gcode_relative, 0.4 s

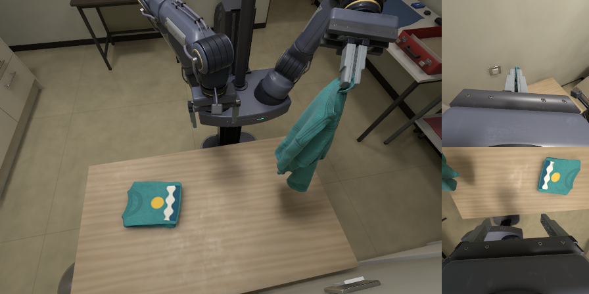R 398 -201 458, 0 0 -100, 0 -100 0, 110. L 554 12 715, 85 -40 -35, -42 -91 0, 3. Base. Camera 803 -265 969, -51 11 -85, 19 98 1

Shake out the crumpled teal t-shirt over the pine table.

T2 G91 G1 X0.0 Y0.0 Z0.0 A0.0 B0.0 C0.0 S5.0
